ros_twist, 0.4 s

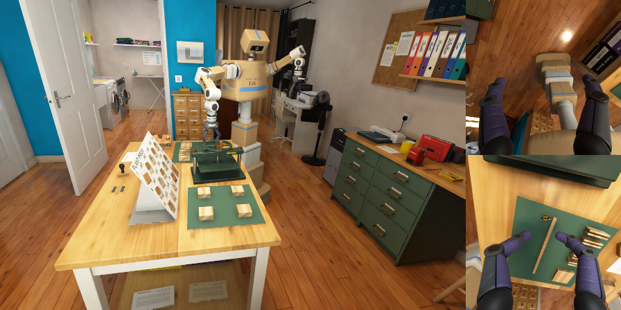R 265 -642 931, 0 0 -100, -39 -92 0, 40, tips 0 -29 146, 0 28 146. L 388 128 1184, 0 0 -100, 0 -100 0, 126, tips 0 75 146, 0 -74 147. Base. Camera 1279 -1541 1464, -61 67 -41, 72 69 5

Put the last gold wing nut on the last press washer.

right_twist: {linear: {x: 0.002, y: -0.002, z: 0.005}, angular: {x: 0.00, y: 0.00, z: -0.20}}
right_gripper: {position: 0.040}
right_thumb: {thumb_x: 0.000, thumb_y: 0.000, thumb_z: 0.000}
right_index: {index_x: 0.000, index_y: 0.000, index_z: 0.000}
left_twist: {linear: {x: 0.003, y: 0.000, z: -0.002}, angular: {x: 0.00, y: 0.00, z: 0.00}}
left_gripper: {position: 0.126}
left_thumb: {thumb_x: 0.000, thumb_y: 0.000, thumb_z: 0.000}
left_index: {index_x: 0.000, index_y: 0.000, index_z: 0.000}
cmd_vel: {linear: {x: 0.000, y: 0.000}, angular: {z: 0.000}}
